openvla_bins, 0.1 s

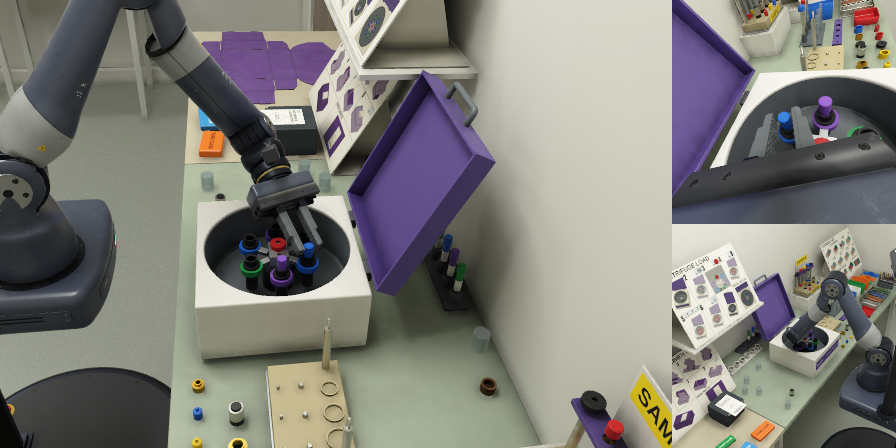R -47 33 1021, 44 85 -28, -84 29 -46, 23. Base. Camera 792, 6 -79 -61

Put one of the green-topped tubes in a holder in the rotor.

127 125 129 128 128 128 53 128 128 128
